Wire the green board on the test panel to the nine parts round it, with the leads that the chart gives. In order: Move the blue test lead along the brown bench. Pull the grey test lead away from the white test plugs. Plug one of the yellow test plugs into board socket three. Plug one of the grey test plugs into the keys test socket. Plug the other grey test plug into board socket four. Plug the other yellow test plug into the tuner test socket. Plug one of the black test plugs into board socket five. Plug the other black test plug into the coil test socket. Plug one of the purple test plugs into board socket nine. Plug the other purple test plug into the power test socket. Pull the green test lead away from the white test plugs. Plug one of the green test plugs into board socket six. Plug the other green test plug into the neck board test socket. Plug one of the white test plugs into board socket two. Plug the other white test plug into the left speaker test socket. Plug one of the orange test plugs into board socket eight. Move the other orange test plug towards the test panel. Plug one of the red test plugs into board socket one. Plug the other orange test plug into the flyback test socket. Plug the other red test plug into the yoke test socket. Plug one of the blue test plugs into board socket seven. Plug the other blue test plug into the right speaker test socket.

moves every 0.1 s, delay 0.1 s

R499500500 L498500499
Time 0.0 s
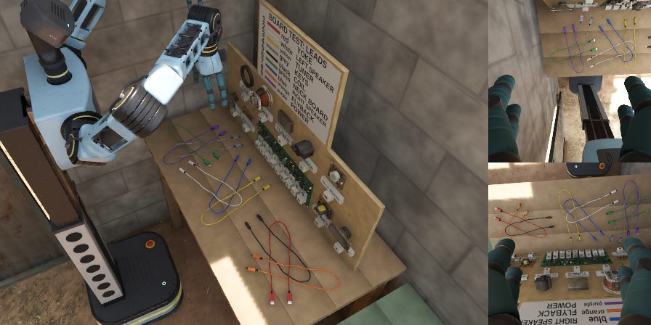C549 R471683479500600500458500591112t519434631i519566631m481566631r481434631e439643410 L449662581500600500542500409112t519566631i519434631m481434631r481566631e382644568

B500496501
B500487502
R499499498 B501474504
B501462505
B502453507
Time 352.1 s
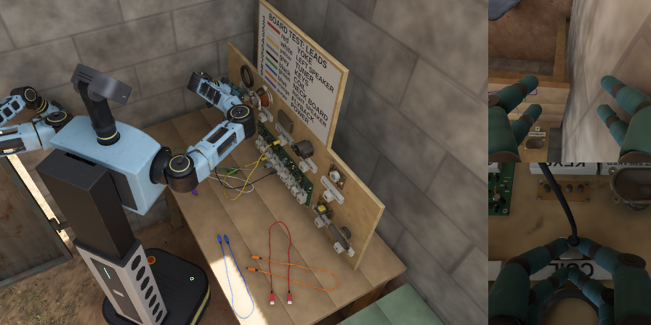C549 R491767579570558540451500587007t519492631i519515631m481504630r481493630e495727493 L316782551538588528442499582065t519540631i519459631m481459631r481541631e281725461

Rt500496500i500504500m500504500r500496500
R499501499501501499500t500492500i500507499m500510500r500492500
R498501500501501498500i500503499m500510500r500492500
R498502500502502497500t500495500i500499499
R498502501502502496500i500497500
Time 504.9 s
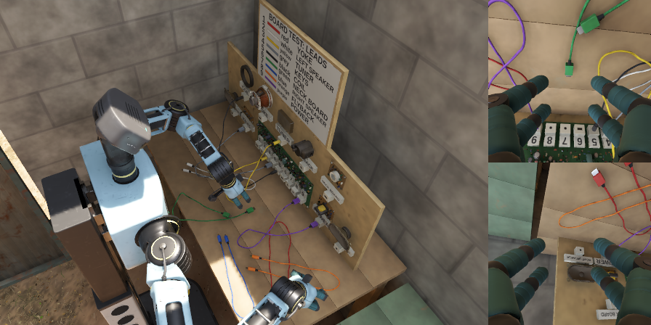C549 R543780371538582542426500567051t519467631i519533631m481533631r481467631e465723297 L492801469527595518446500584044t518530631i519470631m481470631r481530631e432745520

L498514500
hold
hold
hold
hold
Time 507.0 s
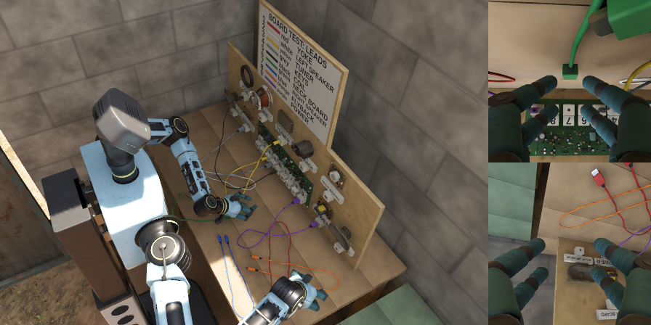C549 R543780371538582542426500567051t519467631i519533631m481533631r481467631e465723297 L501822474571558541450500587026t518521631i519479631m481479631r481521631e430758513

hold
hold
hold
hold
Lt500494500i500505500m500505500r500495500
hold
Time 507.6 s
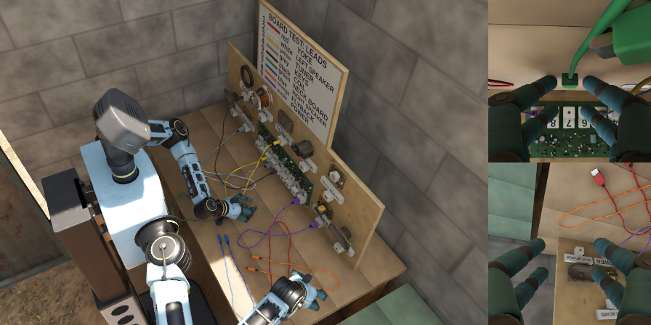C549 R543780371538582542426500567051t519467631i519533631m481533631r481467631e465723297 L502824475572556541450500587026t518521631i519479631m481479631r481521631e430759512

Lt500494500i500505500
Lt500494500i500505500m500505500r500495500
Lt500494500i500505500m500505500r500495500
Lt500499500i500501500
Li500500499m500505500r500495500
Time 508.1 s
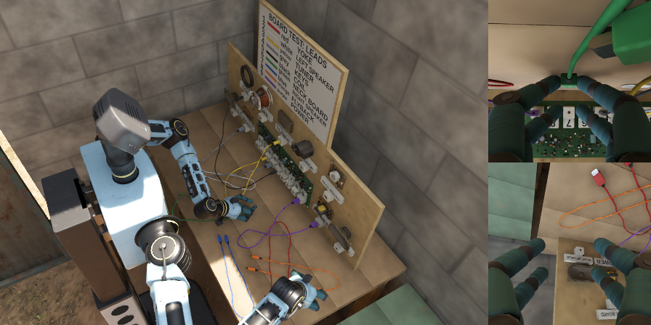C549 R543780371538582542426500567051t519467631i519533631m481533631r481467631e465723297 L502824475572556541450500587014t518514632i519484631m481485631r481515631e430759512

Lm500505500r500495500
Lt500500499
Lm500505500r500495500
Lm500505500r500495500
Lt500494498i500507498m500506497r500494497
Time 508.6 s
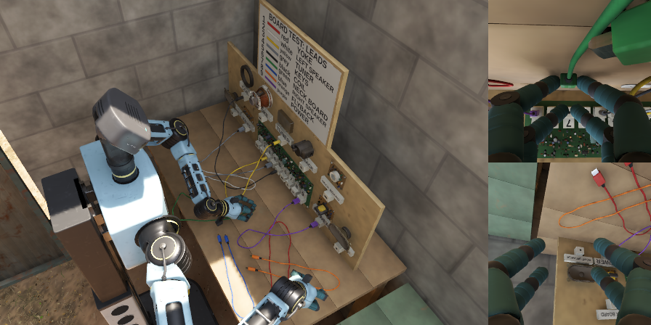C549 R543780371538582542426500567051t519467631i519533631m481533631r481467631e465723297 L502824475572556542450500587016t518515631i519483631m481492631r481508631e430759512

Lt500487495i500518493m500515491r500485491
Lt500486494i500521491m500518489r500482489
Lt500487494
Li500521490m500518490r500482490
Lt500487495i500522490
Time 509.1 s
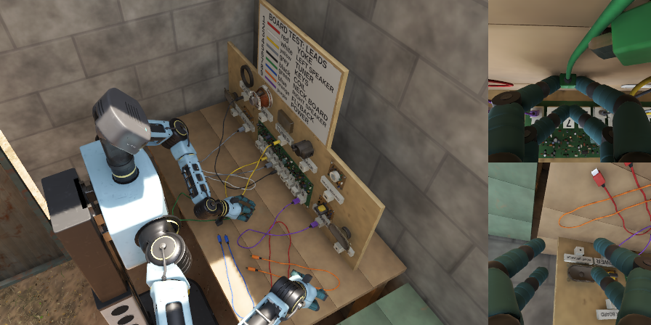C549 R543780371538582542426500567051t519467631i519533631m481533631r481467631e465723297 L502824475572556541450500587011t518512630i519484631m481495630r481505630e430759512

Lt500486494i500523489m500519489r500481489
Lm500520489r500480489
Lt500485493i500524488m500521488r500479488
Li500525488m500521487r500479487
Lt500484493i500526487m500522487r500478487
Lm500523486r500477486
Lt500483492i500527486m500524485r500476485
Li500528485
L499496500t500482492i500529485m500525484r500475484
L499491501t500482491i500530484m500526483r500474483
L499483502t500481491i500530483
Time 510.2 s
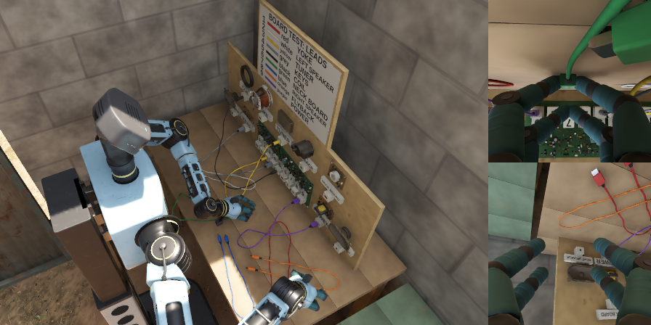C549 R543780371538582542426500567051t519467631i519533631m481533631r481467631e465723297 L502824475572556542450500587011t518511630i519485631m481495630r481505630e430759512

L499475506t500481490i500531482m500527482r500473482
L501467513500501499500t500480490i500532482m500527481r500473481e497481518
L504463522500502499500i500532481m500528481r500472481
L511465532t500477488i500536478m500531477r500469477
L518472539500502500500t500475486i500539474m500534473r500466473
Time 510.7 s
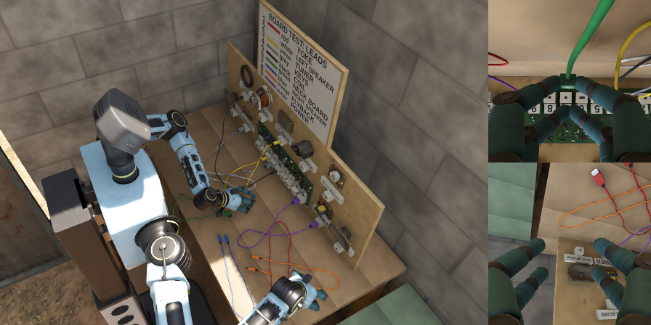C549 R543780371538582543426500567051t519467631i519533631m481533631r481467631e465723297 L502813479572556540451500587010t518511630i519485631m481495630r481505630e429754517

L526484539500502500500t500474485i500540473m500535472r500465472
L532495537
L534505532e506491501
L534511528
L531513524
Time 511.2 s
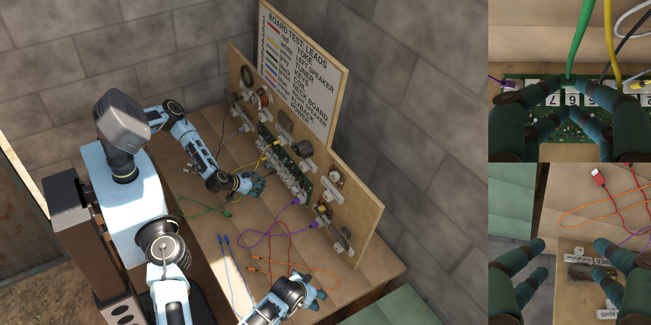C549 R543780371538582542426500567051t519467631i519533631m481533631r481467631e465723297 L512809492573556539453500588010t518511630i519485630m481495630r481505630e426747523

L527513520
L521510515
L514508510
L508505506
hold
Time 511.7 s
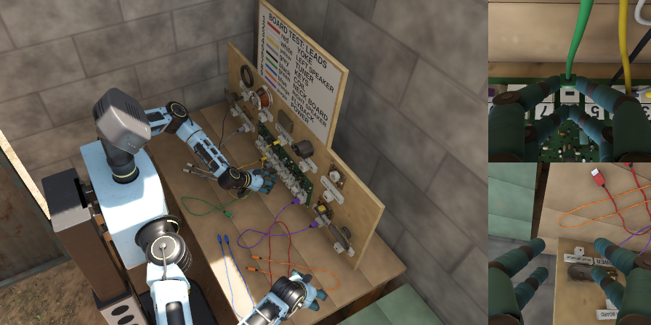C549 R543780371538582542426500567051t519467631i519533631m481533631r481467631e465723297 L523814500573556539453500588010t518511630i519485630m481495630r481505630e430747520

hold
hold
hold
hold
hold
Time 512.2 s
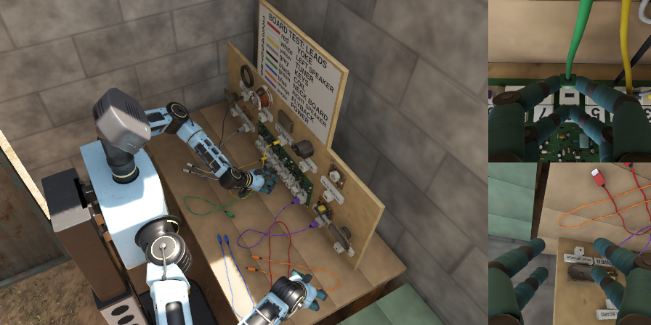C549 R543780371538582542426500567051t519467631i519533631m481533631r481467631e465723297 L524814500573556539453500588010t518511630i519485630m481495630r481505630e431747520

L501496502499501499500
L504493505498501499500
L506491507497501499500
L507491508497500499500
L507493507
L506495506
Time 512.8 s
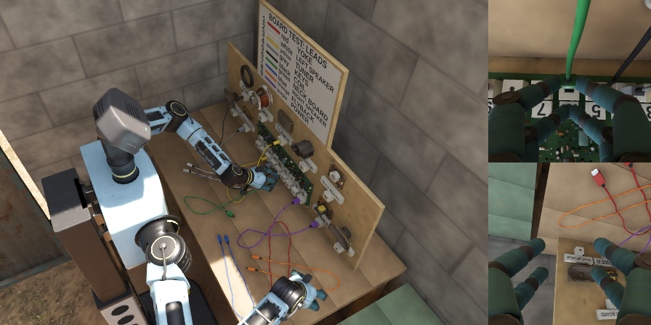C549 R543780371538582542426500567051t519467631i519533631m481533631r481467631e465723297 L526812501574556537454503589010t518511630i519485630m481495630r481505630e430746521

L505497504
L505498504
L506499504
L508499505
L509499505
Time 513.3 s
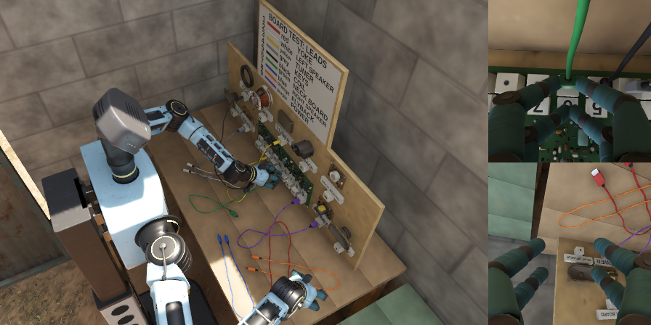C549 R543780371538582542426500567051t519467631i519533631m481533631r481467631e465723297 L528811503574556537454503588010t518511630i519485630m481495630r481505630e431745521

L510499506
L510499507
L511499508
L510500507
L509500506500500499500
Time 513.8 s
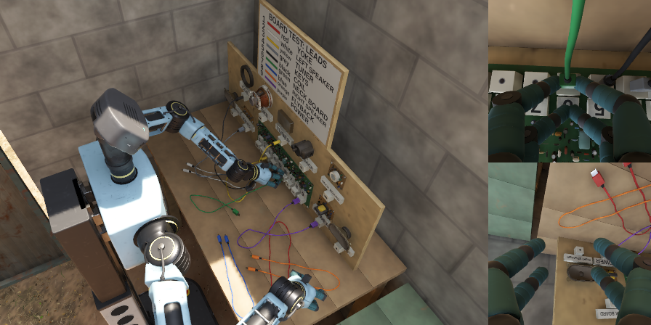C549 R542780371539582543426500567051t519467631i519533631m481533631r481467631e465723297 L531811504574557536454503589010t519511630i519485630m481495630r481505630e433745520

L503500503e503497500
L500499501
L497500500
L495500499
hold
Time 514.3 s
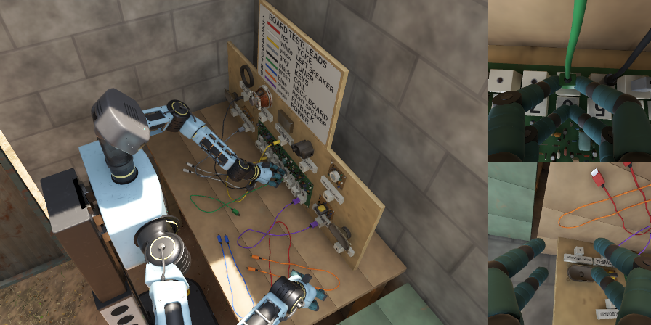C549 R542780371538582542426500567051t519467631i519533631m481533631r481467631e465723297 L532811505574557536454504589010t519511630i519485630m481495630r481505630e433744520

L496499499
hold
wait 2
Lt500486493i500522489m500520488r500480488
Lt500501500i500501500m500501500r500501500
Lt500502500i500498500m500498500r500502500
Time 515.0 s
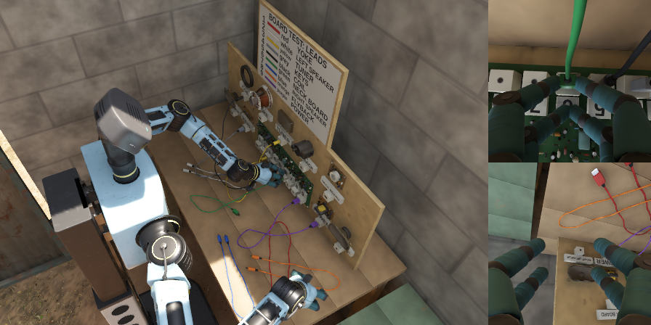C549 R543780371538582542426500567051t519467631i519533631m481533631r481467631e465723297 L532811505574556536454504589011t518511630i519484631m481495630r481505630e433744520

L497500499t500504500i500496500m500496500r500504500
Lt500510500i500490499m500485500r500514500
L498500500t500519501i500482500m500479501r500521501
Lt500514501i500488500m500481501r500519501
Lt500507500i500495500
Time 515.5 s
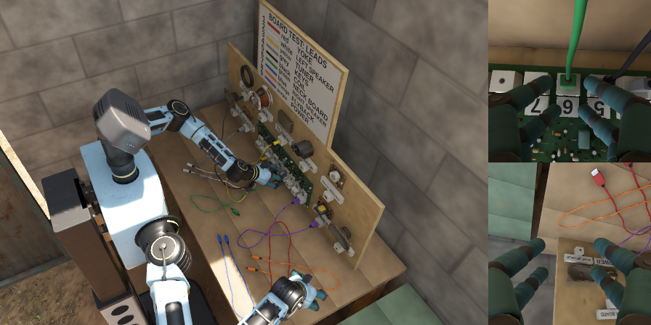C549 R543780371538582543426500567051t519467631i519533631m481533631r481467631e465723297 L531811504574556536454504589032t518523631i519475631m481483631r481517631e432744520

Lt500503500m500494500r500506500
hold
Lt501503500
Lt501504501m500499500
L497499500
L493497498t500504501
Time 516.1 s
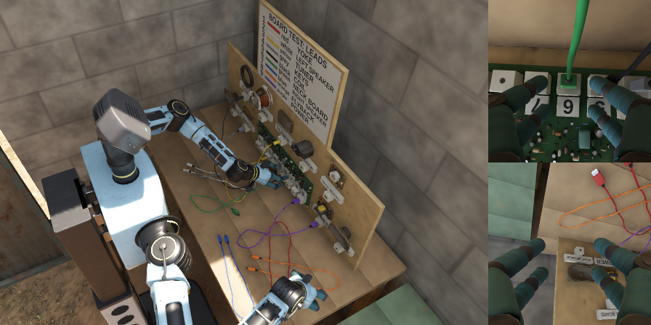C549 R543780371538582543426500567051t519467631i519533631m481533631r481467631e465723297 L531811504574556536454504589043t519529631i519469631m481471631r481530631e432744520

L487494495
L479489491
L471483486500501501500t500503500
L463477482500502501500t500499500
L456471479500504503500
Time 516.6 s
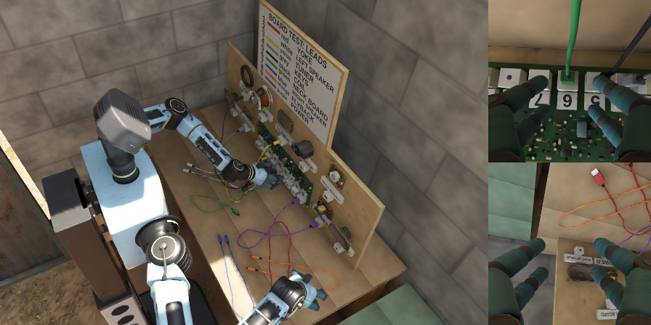C549 R543780371538582543426500567051t519467631i519533631m481533631r481467631e465723297 L527809503574557536454504589046t519532632i519469631m481470631r481530631e429744523

L450467477499506504500i500501500m500502500r500498500e473480521
L448464477498509505500m500499500r500501500
L448464478498511507500
L451467481497513508500m500499500r500501500
L456472484497516510500t500499499
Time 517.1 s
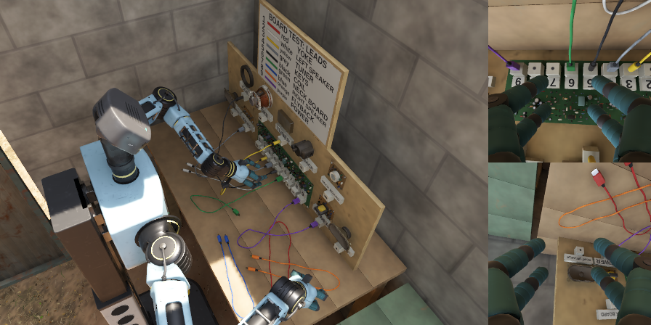C549 R543780371538582543426500567051t519467631i519533631m481533631r481467631e465723297 L507796493574561529461503592045t519531632i519470631m481470631r481530631e419737531

L461477488497518512500
L466482490497520513500
L472485492498521514500
L478487494498521514500
L482487495499522514500
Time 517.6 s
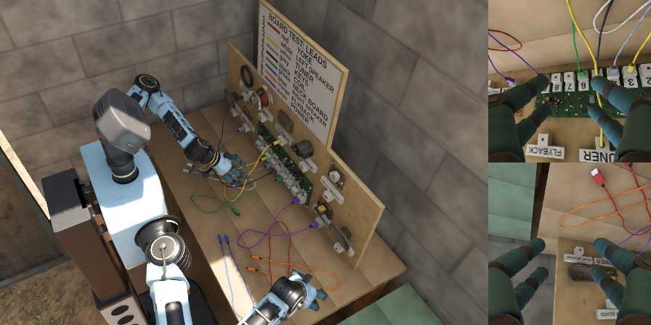C549 R543780371538582543426500567051t519467631i519533631m481533631r481467631e465723297 L492788488568573510483502599044t519530631i519470631m481470631r481530631e405727536

L482487496500522514500
L481486496501522514500
L479487495501522514500e491481501
L477491494502522514500
L474499493503522514500
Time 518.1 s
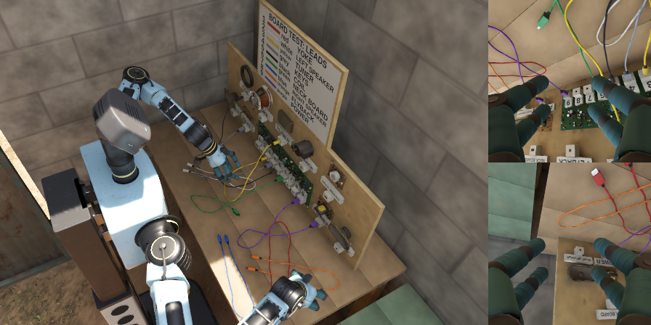C549 R543780371538582543426500567051t519467631i519533631m481533631r481467631e465723297 L485784486553585493512500599044t519530631i519470631m481470631r481530631e398720537

L473509493504521514500
L473517493504520513500
L476521494504517510500
L480521496503513508500
L486516497502508505500
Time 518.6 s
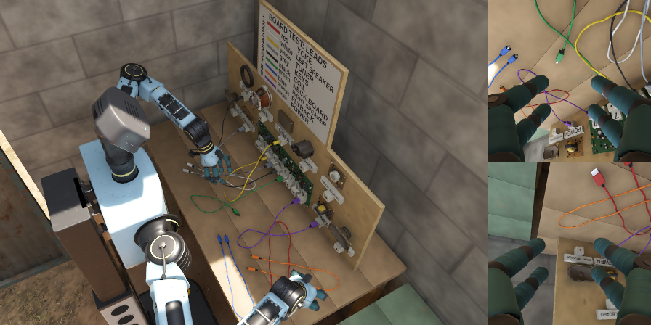C549 R543780371538582542426500567051t519467631i519533631m481533631r481467631e465722297 L475787484535593486538500592044t519530631i519470631m481470631r481530631e397718537

hold
hold
L497501500
L498500500
hold
hold
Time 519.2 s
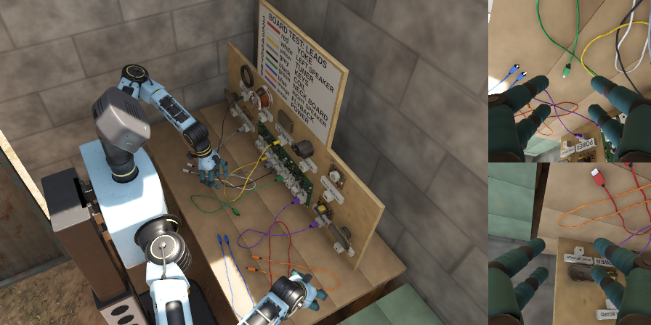C549 R543780371538582542426500567051t519467631i519533631m481533631r481467631e465722297 L471791483529594485544500590044t519530631i519470631m481470631r481530631e398718537

B500502495
B499509482
B499518464
B499527449
B500531440
B500531439
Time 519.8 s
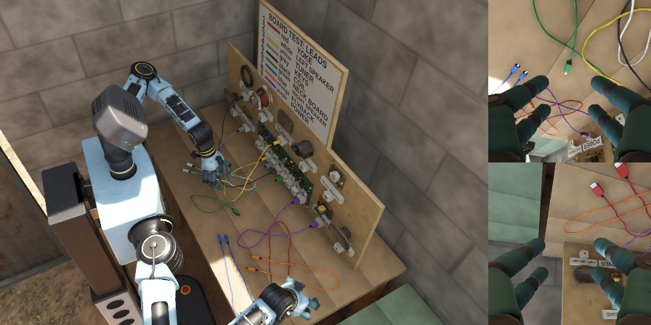C549 R536780364542582539432500574051t519467631i519533631m481533631r481467631e451722298 L475791482528595483552500585044t519530631i519470631m481470631r481530631e406719543

B499528446
B499521459
B500511477
hold
hold
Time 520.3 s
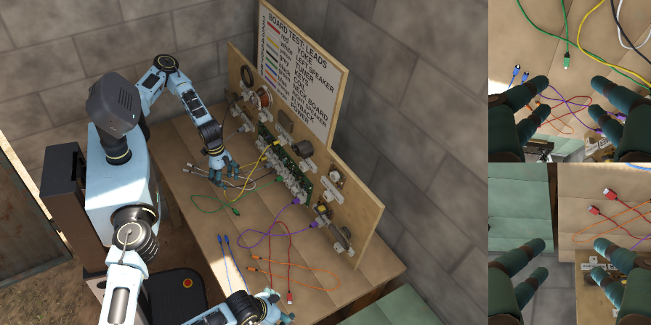C549 R520779355548582531446500584051t519467631i519533631m481533631r481467631e427722303 L480791482525594478566500575044t519530631i519470631m481470631r481530631e424718553

hold
hold
hold
hold
hold
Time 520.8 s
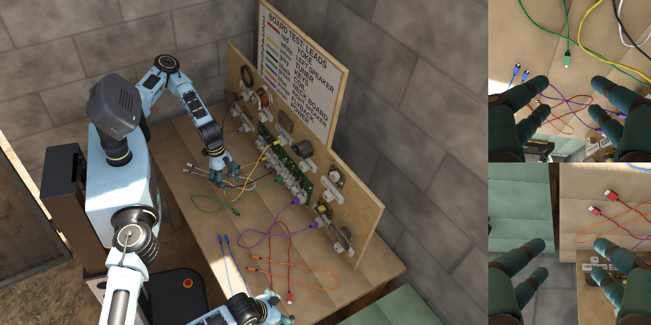C549 R521780354548582531446500584051t519467631i519533631m481533631r481467631e427722303 L481791481525594478566500575044t519530631i519470631m481470631r481530631e424718553

hold
L499504499
L498510500
L497519499
L496527499
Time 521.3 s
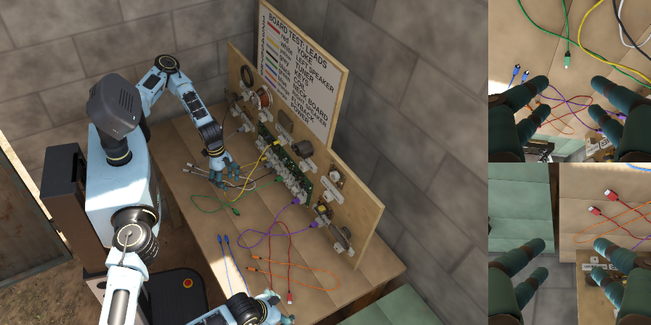C549 R521780354548582531446500584051t519467631i519533631m481533631r481467631e427722303 L480792481524594478566500575044t519530631i519470631m481470631r481530631e424719553

L496533498
L495535498
L496530499
L496523499
hold
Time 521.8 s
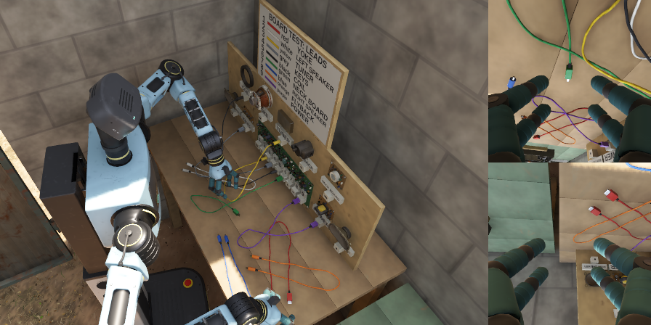C549 R521780355548582531446500584051t519467631i519533631m481533631r481467631e427722303 L480804480524594478566500575044t519530631i519470631m481470631r481530631e426724551

hold
L499502500
hold
hold
hold
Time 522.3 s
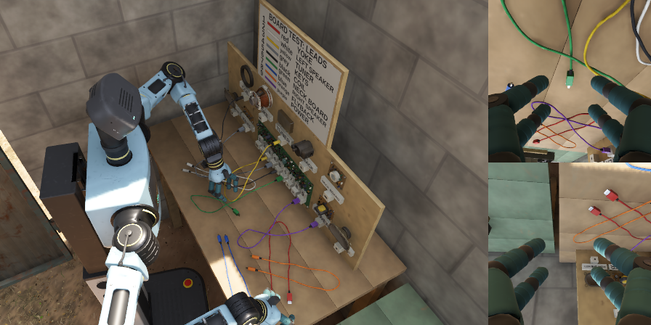C549 R521780355548582531446500584051t519467631i519533631m481533631r481467631e427722303 L479807480525594478566500575044t519530631i519470631m481470631r481530631e427725551

L499501499499500499500t500496500i500505500m500505500r500495500
L499503498498499497500
L500506496495499493500t500496500m500505500r500495500
L501508494491499489500t500496500i500505500m500505500r500495500
L502512491488500486500t500496500i500505500m500505500r500495500
L502514489486500483500t500496500
